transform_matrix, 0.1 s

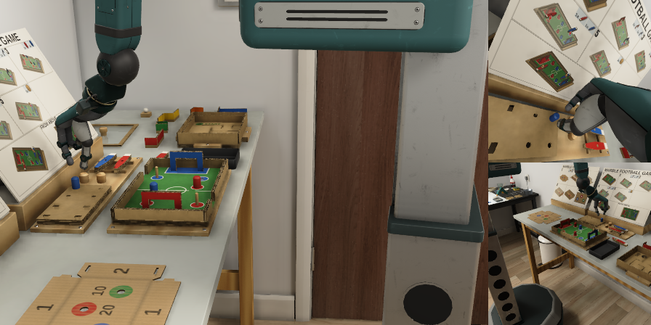R 583 -131 80, 5 -1 -100, 96 -27 5, 11, tips 15 28 124, 15 65 126, 7 43 74. Base. Camera -64 850 463, 27 -90 -33, -96 -28 -2
matrix: 0.269 0.962 0.046 0.583 0.963 -0.269 -0.014 -0.131 -0.001 0.048 -0.999 0.080; gripper: 0.011; thumb: 0.015 0.028 0.124; index: 0.015 0.065 0.126; middle: 0.007 0.043 0.074
base: 0.000 0.000 0.000

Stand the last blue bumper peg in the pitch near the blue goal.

matrix: 0.267 0.962 0.050 0.591 0.964 -0.267 -0.015 -0.130 -0.001 0.052 -0.999 0.068; thumb: 0.016 0.028 0.124; index: 0.016 0.065 0.126
